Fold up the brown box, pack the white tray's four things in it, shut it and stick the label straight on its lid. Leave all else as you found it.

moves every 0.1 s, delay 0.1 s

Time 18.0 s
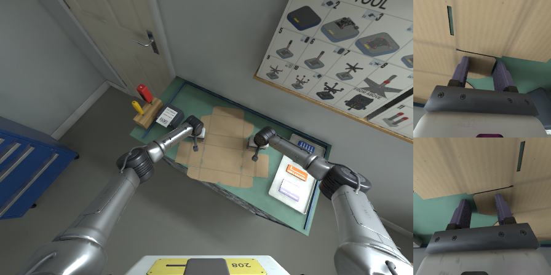C569 R573713317495600501402495518050e614626258 L491713331505600499402505517050e443631274 E500569

R484503503 L508502499500500498500
R488503500 L507502499500501498500
R494503493500502502500 L508502499499504498500
R498503484500505502500 L510502499499507498500
R500503478499507502500 L513502500500509498500
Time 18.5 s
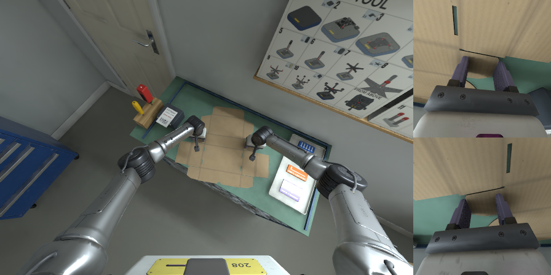C569 R570713317495600501402495519051e614627257 L493713331505600498402505518051e445631274 E500569

R501503475499508501500 L514502498500509498500
R501503475499509501500 L515502498500509498500
R501503475500509501500 L516502497499509498500
R500503476500508502500 L515502496499509498500
R499503476499508502500 L515502496499509498500
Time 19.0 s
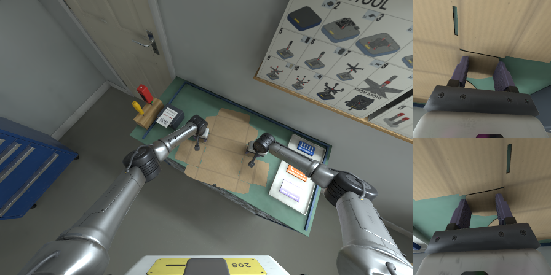C569 R571713307495600503406495532050e620628250 L496713332504600498405505532051e450630275 E500569

R500503475499509501500e509499488 L516502496499509498500
R500503475499509501500 L516502495499509498500
R499503475500508501500 L517502495500509498500
R498503477500508502500 L515502494499509498500
R498503483 L512502494499506498500
